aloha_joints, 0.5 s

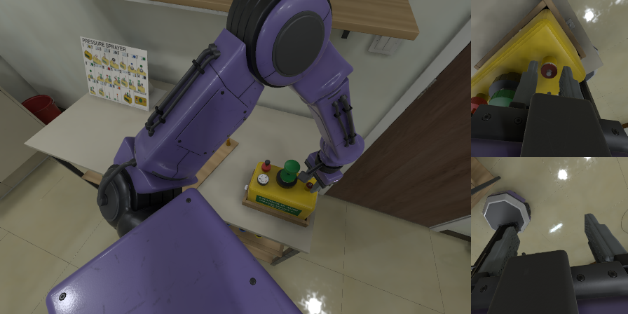R joints 153 6 -54 79 48 -96 -26, 416 -569 465, 0 0 -100, 0 -100 0, 94. L joints 137 -8 20 103 -4 -40 21, 470 95 178, -1 1 -100, -35 -93 0, 33. Torso joints 824. Base. Head 48 56. Camera 98 53 748, 37 42 -83, 74 -67 0
[2.384, -0.137, 0.342, 1.804, -0.071, -0.700, 0.369, 0.35, 2.664, 0.103, -0.938, 1.385, 0.831, -1.668, -0.458, 1.00, 0.824, 0.000, 0.000, 0.000, 0.839, 0.977]

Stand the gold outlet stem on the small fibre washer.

[2.455, -0.015, 0.270, 1.803, -0.035, -0.805, 0.358, 0.35, 2.663, 0.101, -0.936, 1.385, 0.832, -1.669, -0.456, 1.00, 0.824, 0.000, 0.000, 0.000, 0.839, 0.977]
